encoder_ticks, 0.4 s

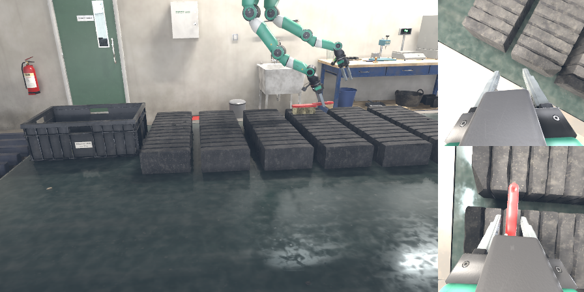R joints -8 31 39 12 -49 -30, 476 -94 177, 35 21 -91, 52 -86 0, 44. L joints 10 53 24 19 -54 -42, 586 231 301, 44 -20 -88, -41 -91 0, 52. Torso joints 506. Base. Camera 828 -2214 702, -44 82 -37, 88 47 -2
1958,2405,2491,2188,1492,1711,44,2156,2655,2322,2268,1430,1569,52,506,0,0,2048

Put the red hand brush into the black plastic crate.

1959,2426,2414,2198,1546,1694,44,2156,2655,2322,2268,1430,1570,52,506,0,0,2048
